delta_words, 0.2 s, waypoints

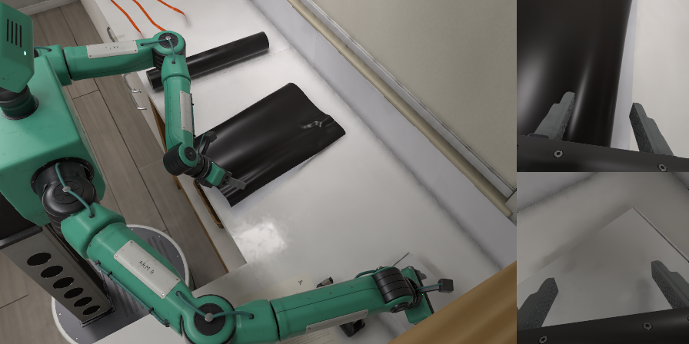R 397 1019 340, 66 74 13, 18 1 -98, 110. L -83 1077 730, 65 74 18, 60 -34 -72, 65. Camera 1134, -1 82 58, 100 1 0

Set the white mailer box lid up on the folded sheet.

R right 0 L right 4 down 15 near 5 tipaway 0
